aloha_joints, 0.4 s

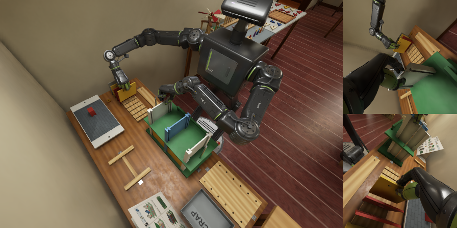R joints 56 69 -60 67 119 -84 -93, 437 -448 166, 0 2 -100, 10 99 2, 0, tips 15 40 124, 24 53 126, 6 55 125, -10 42 56, -22 41 51. L joints 83 16 -83 114 62 -58 3, 388 -122 279, 37 -7 -93, 5 100 -6, 20, tips 15 -29 124, 24 -64 126, 7 -64 125, -10 -41 59, -21 -39 54. Torso joints 456. Base. Camera 760 285 939, -42 -39 -82, -72 70 4
[1.448, 0.287, -1.454, 1.992, 1.074, -1.011, 0.053, 0.21, 0.015, -0.029, 0.124, 0.024, -0.064, 0.126, 0.007, -0.064, 0.125, -0.010, -0.041, 0.059, -0.021, -0.039, 0.054, 0.980, 1.213, -1.051, 1.171, 2.070, -1.472, -1.624, 0.00, 0.015, 0.040, 0.124, 0.024, 0.053, 0.126, 0.006, 0.055, 0.125, -0.010, 0.042, 0.056, -0.022, 0.041, 0.051, 0.456, 0.000, 0.000, 0.000]

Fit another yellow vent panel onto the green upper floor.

[1.486, 0.373, -1.405, 2.045, 1.143, -1.058, 0.079, 0.22, 0.015, -0.028, 0.124, 0.024, -0.065, 0.126, 0.007, -0.065, 0.125, -0.010, -0.040, 0.065, -0.021, -0.039, 0.058, 1.025, 1.264, -1.058, 1.477, 2.071, -1.165, -1.143, 0.00, 0.017, 0.054, 0.119, 0.022, 0.045, 0.123, 0.005, 0.048, 0.122, -0.010, 0.043, 0.055, -0.021, 0.041, 0.052, 0.457, 0.000, 0.000, 0.000]
